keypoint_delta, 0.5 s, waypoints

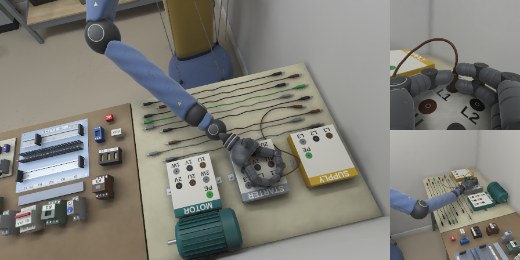R 206 769 150, 76 5 -65, -65 -9 -76, 3, tips 0 -14 159, 15 11 159, -15 11 161. Camera 846, -8 92 39, 100 9 0

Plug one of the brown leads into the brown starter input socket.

R492496507513501517486497485t500491499i500512501m500511499
